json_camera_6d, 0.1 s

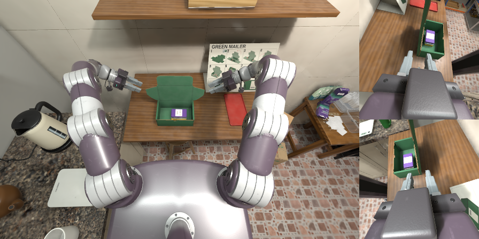R 173 -171 797, -82 28 50, 2 -86 51, 34. L -222 -178 798, 83 30 48, -1 86 -51, 34. Base. Head 0 60. Camera 795, 0 -50 -87
{"right": {"position": [0.173, -0.171, 0.797], "rotation": [-0.577, -0.423, -0.698, 0.016, -0.861, 0.509], "gripper": 0.034}, "left": {"position": [-0.222, -0.178, 0.798], "rotation": [0.559, -0.416, -0.717, -0.014, 0.860, -0.510], "gripper": 0.034}, "base": [0.000, 0.000, 0.000], "head": [-0.001, 1.048]}

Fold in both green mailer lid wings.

{"right": {"position": [0.165, -0.169, 0.801], "rotation": [-0.577, -0.424, -0.698, 0.016, -0.861, 0.509], "gripper": 0.030}, "left": {"position": [-0.213, -0.175, 0.803], "rotation": [0.566, -0.414, -0.712, -0.014, 0.859, -0.511], "gripper": 0.030}, "base": [0.000, 0.000, 0.000], "head": [-0.001, 1.048]}
